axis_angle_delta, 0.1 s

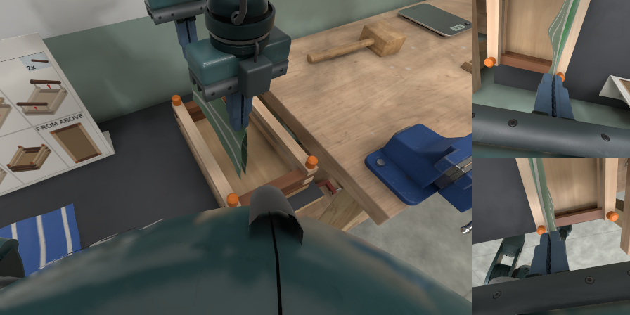R 349 34 254, 0 0 -100, 58 -81 0, 2. L 522 150 253, 0 0 -100, -58 82 0, 2. Base. Head 7 54. Camera 101 9 505, 58 7 -81, 12 -99 0

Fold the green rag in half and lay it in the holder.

right position: 0.0 0.1 -1.2; rotation: -0.70 0.66 0.26 0.1; gripper: 0.0
left position: 0.0 0.1 -1.2; rotation: 0.91 -0.25 -0.34 0.2; gripper: 0.0
base: 0.0 0.0 0.0
head: -0.1 0.0
